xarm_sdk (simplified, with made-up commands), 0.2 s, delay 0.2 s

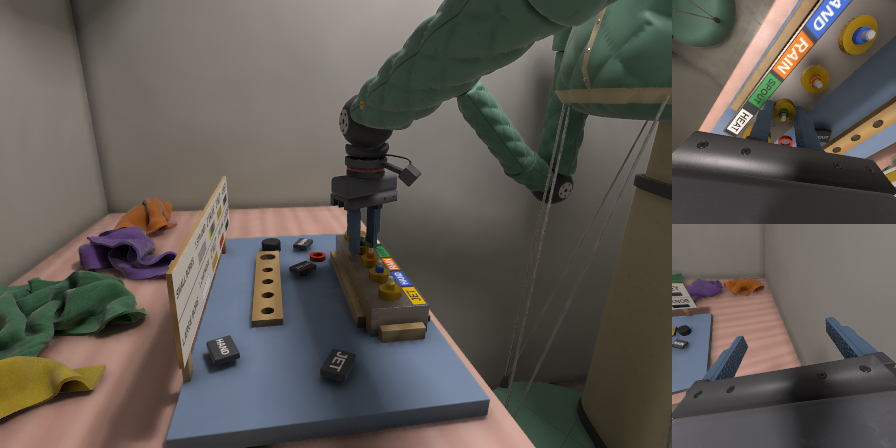R 595 -126 300, 93 -6 -37, 7 -94 34, 110. L 604 313 83, 0 0 -100, 72 69 0, 29. Camera 577 941 322, 11 -94 -31, -99 -12 1
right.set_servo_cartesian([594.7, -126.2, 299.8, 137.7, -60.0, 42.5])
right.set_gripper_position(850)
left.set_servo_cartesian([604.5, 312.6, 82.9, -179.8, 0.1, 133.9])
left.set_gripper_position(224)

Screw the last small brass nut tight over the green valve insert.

right.set_servo_cartesian([594.9, -125.9, 299.7, 137.7, -60.0, 42.5])
left.set_servo_cartesian([604.7, 312.5, 82.7, -179.8, -0.2, 174.4])
left.set_gripper_position(340)
